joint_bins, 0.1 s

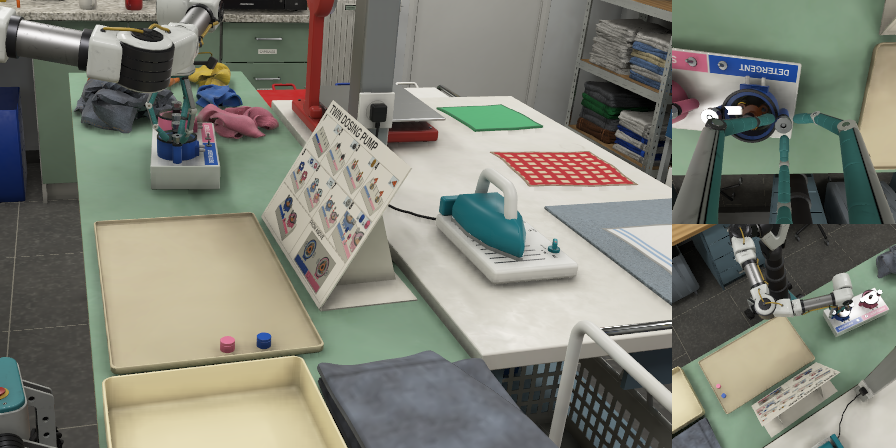R joints 80 25 -79 87 -100 97 9, 532 -20 128, 0 -1 -100, -63 -78 1, 33, tips 0 -23 200, 19 12 200, -19 12 199. Torso joints 415. Base. Camera 24 -1851 752, 42 82 -40, 90 -43 7

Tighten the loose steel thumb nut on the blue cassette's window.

129 129 127 128 129 126 87 47 128 128 128 128 128 128 128 128 128 128 128 128 128
